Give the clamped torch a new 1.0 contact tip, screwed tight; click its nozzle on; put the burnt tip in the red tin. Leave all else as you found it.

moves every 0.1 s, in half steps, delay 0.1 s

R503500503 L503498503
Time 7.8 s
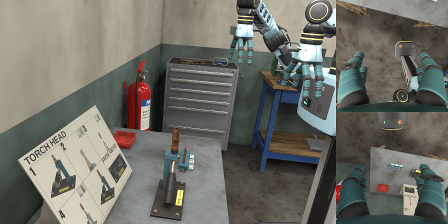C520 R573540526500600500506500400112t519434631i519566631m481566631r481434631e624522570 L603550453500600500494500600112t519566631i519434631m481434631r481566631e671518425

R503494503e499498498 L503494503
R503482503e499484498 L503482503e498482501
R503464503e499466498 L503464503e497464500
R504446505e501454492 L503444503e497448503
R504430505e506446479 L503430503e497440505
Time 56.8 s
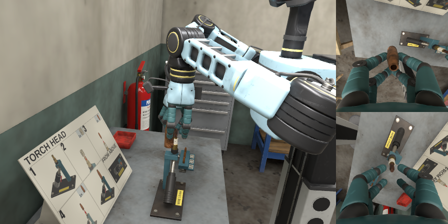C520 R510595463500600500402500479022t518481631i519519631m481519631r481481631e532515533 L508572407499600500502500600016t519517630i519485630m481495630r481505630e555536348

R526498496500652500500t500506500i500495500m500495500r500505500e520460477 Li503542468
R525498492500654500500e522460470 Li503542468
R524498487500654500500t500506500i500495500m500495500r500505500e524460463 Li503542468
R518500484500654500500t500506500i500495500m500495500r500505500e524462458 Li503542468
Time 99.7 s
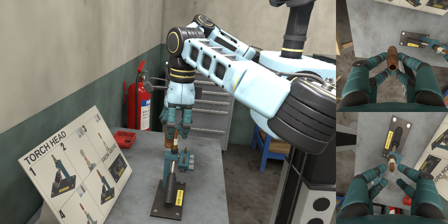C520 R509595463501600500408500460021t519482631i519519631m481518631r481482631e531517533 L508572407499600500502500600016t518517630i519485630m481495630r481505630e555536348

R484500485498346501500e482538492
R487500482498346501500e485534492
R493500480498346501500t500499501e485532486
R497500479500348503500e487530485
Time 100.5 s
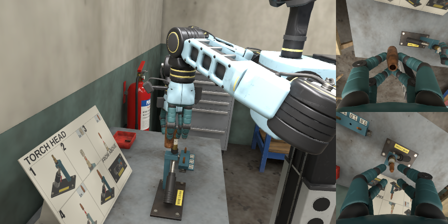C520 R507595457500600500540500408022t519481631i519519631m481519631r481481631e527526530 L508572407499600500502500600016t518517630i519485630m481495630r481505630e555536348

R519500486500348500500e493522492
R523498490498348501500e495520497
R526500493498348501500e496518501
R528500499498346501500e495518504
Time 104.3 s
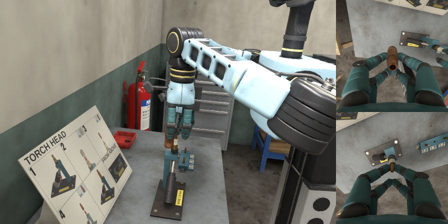C520 R515596456500600500546500589003t519491630i519510630m481505631r481495631e526533532 L508572407499600500502500600016t518517630i519485630m481495630r481505630e555536348

Ri500460468r500541462
Rm500460464
Rr500541463
hold
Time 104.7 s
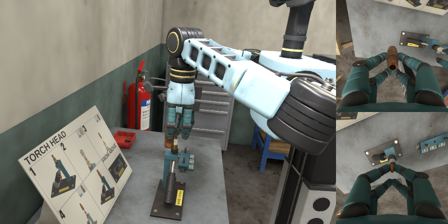C520 R515596456501600500546500589003t519491629i519510629m481505630r481496631e526534532 L508572407499600500502500600016t518517630i519485630m481495630r481505630e555536348

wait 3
R504496505
Lt500473487i499543465
hold
R504496505
hold
hold
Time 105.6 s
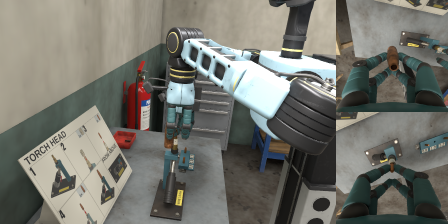C520 R515596457501600500546500589003t519491629i519510629m481505630r481496631e526534532 L508572407499600500502500600016t518517630i519485630m481495630r481505630e555536348

R500496497500544500500
R495496494500588500500e500492484
R488496489501626502500e501484483
R485496492501640502500e501482480
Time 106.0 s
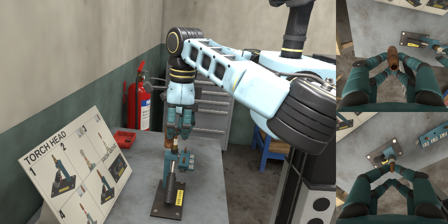C520 R514596456501600500566500575003t519491629i519509629m481505630r481496631e526533532 L508572407499600500502500600016t518517630i519485630m481495630r481505630e555536348

R482496495501644502500e502484487
R480496499500646500500e502486487
R479496503500646500500e503486495
R480496507501646502500e503484495
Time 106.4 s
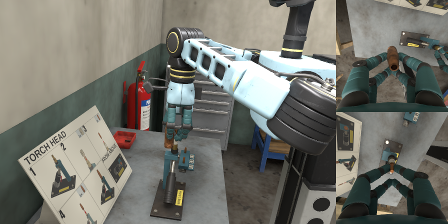C520 R511596454501600500600499507003t519491629i519510629m481505630r481496631e526531529 L508572407499600500502500600016t518518630i519485630m481495630r481505630e555536348

R481496511501646502500e503484495
R485496516501646502500e505482503
R486496520500646500500e505482506
R490496522500646500500e507480508
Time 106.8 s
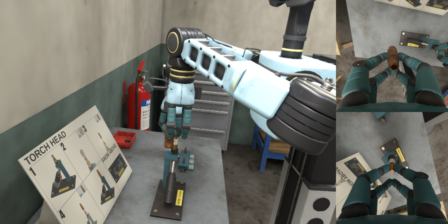C520 R508596455500600500575500434003t519491629i519510629m481505630r481496631e526528529 L508572407499600500502500600016t518518630i519485630m481495630r481505630e555536348

R494496527500646500500e508478509
R498496525500646500500e509476511 Lt500472485i499542466
R502496527500644500500e511474512
R507496526502644499500
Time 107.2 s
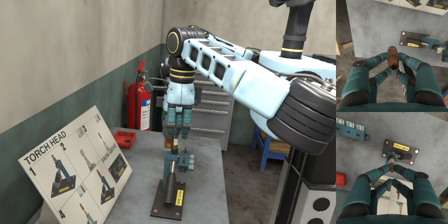C520 R506596459500600499505499400003t519491629i519510629m481505630r481496631e528525531 L508572407499600500502500600016t518517630i519485630m481495630r481505630e555536348

R511496525502644499500
R515496524502644499500e514472509
R520496520500644500500e514468507
R523496517500644500500e515464502
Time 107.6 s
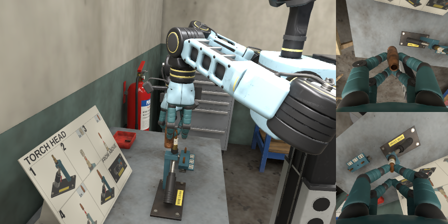C520 R507596462500600500433500426003t519491629i519510629m481505630r481496631e529521533 L508572407499600500502500600016t518517630i519485630m481495630r481505630e555536348

R525496513500644500500e516466500
R524496509499638498500e516466494
R519496507499600498500t500526484i500460467
R514496504499558498500
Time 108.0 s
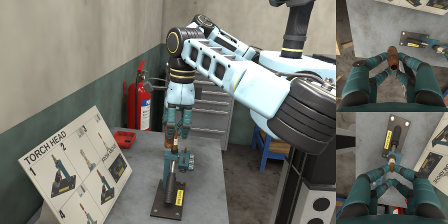C520 R511596464500600500400500500003t518491629i519510629m481505630r481496631e533514533 L508572407499600500502500600016t518517630i519485630m481495630r481505630e555536348

hold
hold
hold
Li499542466
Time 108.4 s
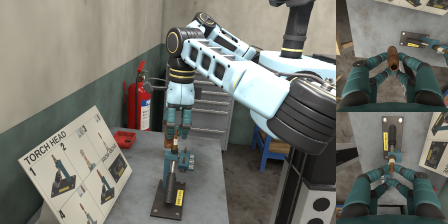C520 R511596464500600500401500511003t518491629i519510629m481505630r481496631e533513532 L508572407499600500502500600016t518517630i519485630m481495630r481505630e555536348

R503496503 Li499542466
Li499542466
Li499542467
Rt500514493i500477487m500476485r500524485
Rt500501500i500501500m500499500r500501500
R504494505t500498500i500502500m500502500r500498500
Rt500496500i500504500m500504500r500496500
R503496503t500491500i500508500m500512499r500488499
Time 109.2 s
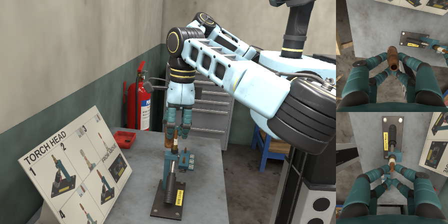C520 R512595464500600500401500511009t518488630i519513630m481507631r481493631e533513533 L508572407499600500502500600016t518517630i519485630m481495630r481505630e555536348

Rt501490501i500510501m500512500r500488500
Rt501495501i500506501r500490500
Ri500502501 Li499542467
Li499542467
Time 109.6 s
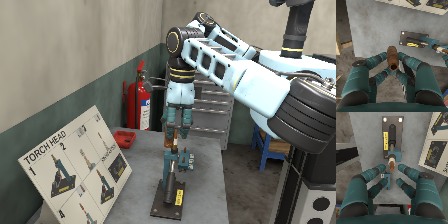C520 R512595464500600500401500511024t519481631i519520631m481519631r481481631e533513533 L508572407499600500502500600016t518517630i519485630m481495630r481505630e555536348

Li499542467
R503488503 L505498514i499542467
R503466503 L508498533i499542467
R502438509 L512496559i499542467e472484522
R504412520 L514496580503500500500i499542467
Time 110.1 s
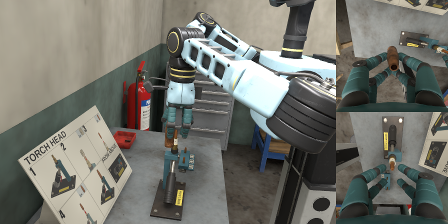C520 R512593464500600500401500511023t519481631i519520631m481519631r481481631e534512534 L509572409499600500502500600016t518517630i519485630m481495630r481505630e552535350

R509412550 L517494602i499542467
R516432592t500499500e544476587 L520496618i499542467
R524460628e555488614 L522496632503500500500i499542467
R526480652e565502629 L524496643504500502500i499542467
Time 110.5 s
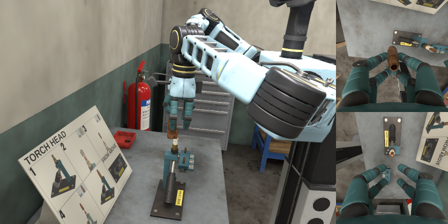C520 R512581469500600499401500511023t519481631i519520631m481519631r481481631e538509541 L511572422499600501502499600016t518517630i519485630m481495630r481505630e546532356

R529492658e572518634 L525496648i499542468
R529498658e579532630 L527496649504500502500i498542468
R530500647e580540616 L524514631504500502500i498542468
R527500628 L520542602i498542468
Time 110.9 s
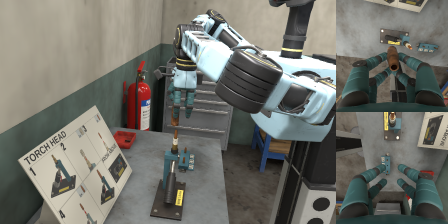C520 R516578494500600499401500511024t519480631i519520631m481519631r481481631e549510562 L513572445499600502502498600016t518517630i519485630m481495630r481505630e535528371

R523500605 L514566565t501471485i498542468
R517500581 L508578533i498542468
R512500553 L505574512i498542468
L503562500503500500500i498542468
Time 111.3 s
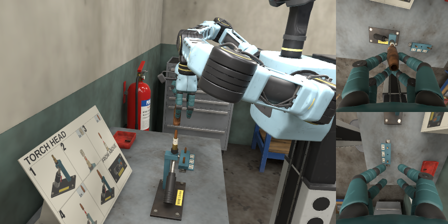C520 R519578514500600498401500511024t519480631i519520631m481519631r481481631e562518578 L516581459499600503501497600016t519517630i519485630m481495630r481505630e528531382

L503544497i498542468
Li498542468
L503510497i499542468
Li499542468
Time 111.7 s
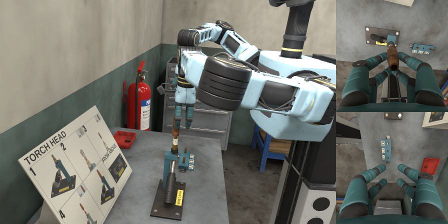C520 R519579516500600499401500511024t519480631i519520631m481519631r481481631e563519579 L516588459499600503501497600016t520517630i519485630m481495630r481505630e528533381

Li499542468
Li499542468
Lt499471485i499542468
hold
L502498496
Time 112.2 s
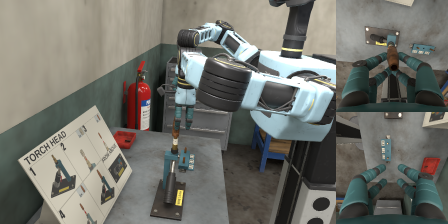C520 R519579516500600500401500511024t519480631i519520631m481519631r481481631e562519579 L516589459499600504501496600016t519517630i519485630m481495630r481505630e528534381

R502500496
L502500496
L502500496
hold
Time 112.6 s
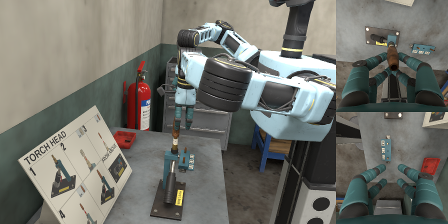C520 R519579516500600500401500511024t519480631i519520631m481519631r481481631e562519579 L516589459499600504501496600016t519517630i519485630m481495630r481505630e528534381

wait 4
L502498499
hold
hold
hold
L503500500
L504502499
L504506499
L504508499
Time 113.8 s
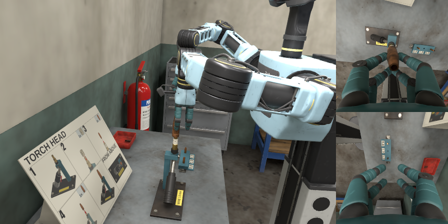C520 R519579516500600500401500511024t519480631i519520631m481519631r481481631e562519579 L516589459499600504501496600016t519517630i519485630m481495630r481505630e528534381

L502510499
L502510499
L502512499
L503510497
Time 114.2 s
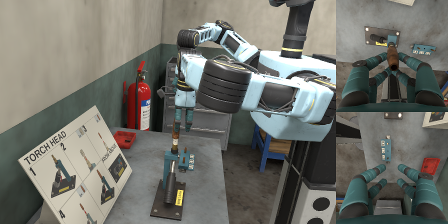C520 R519579516500600500401500511024t519480631i519520631m481519631r481481631e562519579 L516591459499600504501496600016t519517630i519485630m481495630r481505630e528535381

L503508497
hold
hold
Lt500471484i499541468
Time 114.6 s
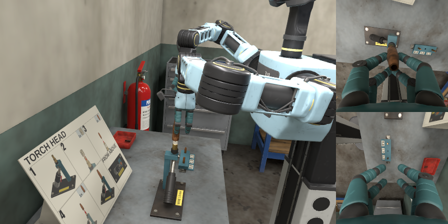C520 R519579516500600500401500511024t519480631i519520631m481519631r481481631e562519579 L516592458499600504501496600016t519517630i519485630m481495630r481505630e528535381

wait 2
L502508499
L502518499
L503526500
L503528500
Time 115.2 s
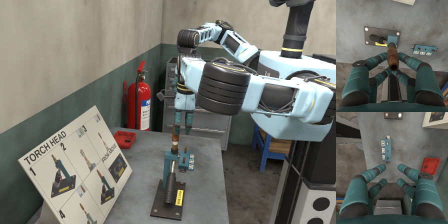C520 R519579516500600500401500511024t519480631i519520631m481519631r481481631e562519579 L516594458499600504501496600016t519517630i519485630m481495630r481505630e528536381

L504528499
L503526497
L503524497
L502524499
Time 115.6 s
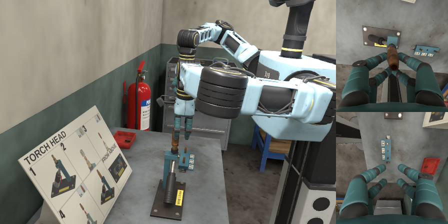C520 R519579516500600500401500511024t519480631i519520631m481519631r481481631e562519579 L516598459499600504501496600016t519517630i519485630m481495630r481505630e527538381

L502524499
L502520499
L502518499
L502518499
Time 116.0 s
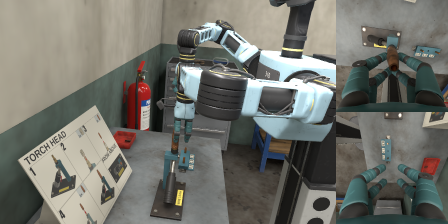C520 R519579516500600500401500511024t519480631i519520631m481519631r481481631e562519579 L516600459498600504501496600016t519517630i519485629m481495630r481505630e527539381

Li499541469
hold
L502500499e500494503
L502492499
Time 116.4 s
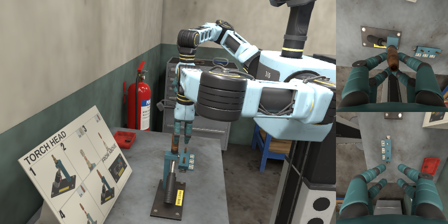C520 R519579516500600500401500511024t519480631i519520631m481519631r481481631e562519579 L516601459498600504501496600016t518517630i519485629m481495630r481505630e527540381

L502490499
hold
hold
hold
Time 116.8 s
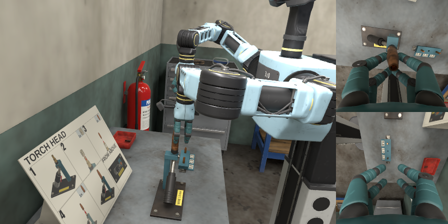C520 R519579516500600500401500511024t519480631i519520631m481519631r481481631e562519579 L516601459499600503501497600016t518517630i519485630m481495630r481505630e527538381

L502496499t500485494i499524488m500524485r500476485
L502498499t500501500i500500499m500501500r500501500
Lt500502500i500498500m500498500r500502500
L502496499t500504500i500496500m500496500r500504500
L503478497t500510500i500490500m500484499r500515499
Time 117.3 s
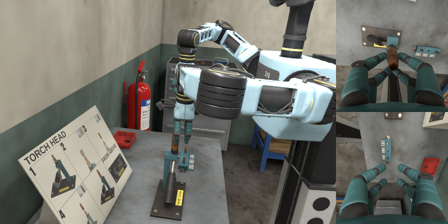C520 R519579516500600500401500511024t519480631i519520631m481519631r481481631e562519579 L516601459499600504501496600021t518520630i519482630m481493631r481507631e527538381

L503456497t500516500i500484500m500478500r500521500
L503430495t500510501i500489501r500519500
L503408492t500502501i500495501
L501392483
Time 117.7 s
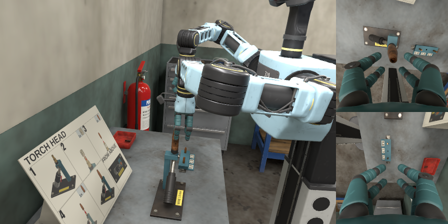C520 R519579516500600500401500511024t519480631i519520631m481519631r481481631e562519579 L516592458498600504501496600047t518532631i519469631m481473631r481527631e528535380

L501386470
L495402443i500501500r500501500
L490424416
L488452401
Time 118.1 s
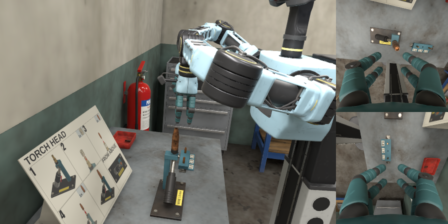C520 R519579516500600499401500511024t519480631i519520631m481519631r481481631e562519579 L515576451498600504501496600043t518530631i519470631m481471631r481529631e532529374

L487470403
L490482419
L493488437e531502457
L496494461
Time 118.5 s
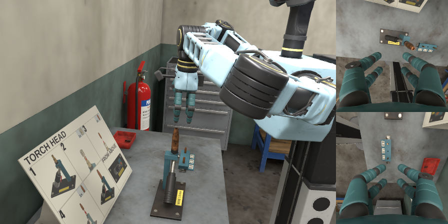C520 R519579515500600499401500511024t519480631i519520631m481519631r481481631e562519579 L513572437498600504501496600043t518530631i519470631m481471631r481529631e539530364

hold
hold
hold
hold
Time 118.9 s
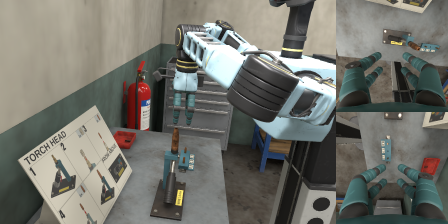C520 R519579516500600500401500511024t519480631i519520631m481519631r481481631e562519579 L513571435499600504501496600043t518530631i519470631m481471631r481529631e540530363

hold
hold
hold
hold
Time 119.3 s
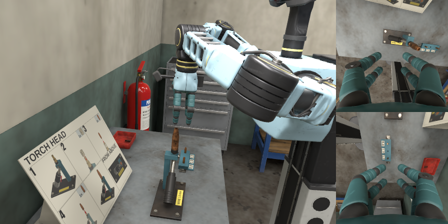C520 R519579516500600500401500511024t519480631i519520631m481519631r481481631e562519579 L513571435499600504501496600043t518530631i519470631m481471631r481529631e540530363

hold
hold
hold
hold
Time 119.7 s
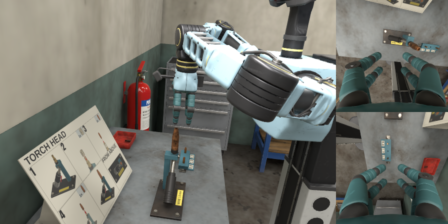C520 R519579516500600500401500511024t519480631i519520631m481519631r481481631e562519579 L513571435499600504501496600043t518530631i519470631m481471631r481529631e540530363

done
